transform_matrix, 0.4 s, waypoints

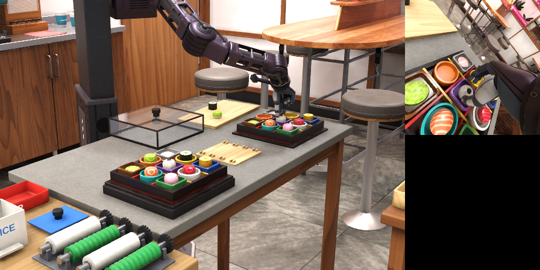R 443 -391 71, 0 0 -100, 71 70 0, 37, tips 13 14 104, 20 64 105, 5 65 105, -8 34 55, -18 34 48. Base. Camera -461 -1998 607, 34 88 -32, 93 -36 -1
matrix: -0.702 0.712 0.000 0.443 0.712 0.702 -0.003 -0.391 -0.002 -0.002 -1.000 0.071; gripper: 0.037; thumb: 0.013 0.014 0.104; index: 0.020 0.064 0.105; middle: 0.005 0.065 0.105; ring: -0.008 0.034 0.055; little: -0.018 0.034 0.048
base: 0.000 0.000 0.000

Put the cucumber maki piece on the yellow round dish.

matrix: -0.745 0.667 -0.002 0.387 0.667 0.745 0.000 -0.250 0.001 -0.001 -1.000 0.086; gripper: 0.038; thumb: 0.013 0.015 0.104; little: -0.018 0.033 0.050
